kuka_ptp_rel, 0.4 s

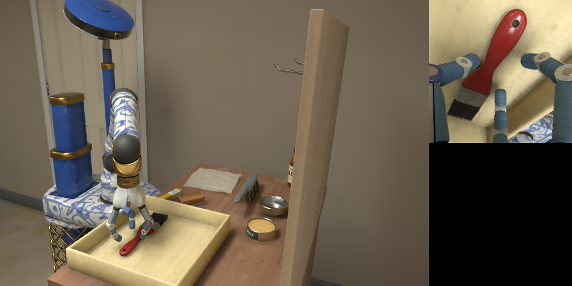R joints 41 28 -16 80 8 72 124, 375 -400 40, 1 0 -100, -100 3 -1, 59, tips 0 -38 146, 32 19 146, -32 19 146. Torso joints 394. Camera 849 -1121 584, -29 91 -31, 95 32 3

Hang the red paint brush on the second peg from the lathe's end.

PTP_REL {A1 -0.03, A2 0.21, A3 -0.01, A4 0.97, A5 0.12, A6 -1.16, A7 -0.15}
GRIP(58.8)
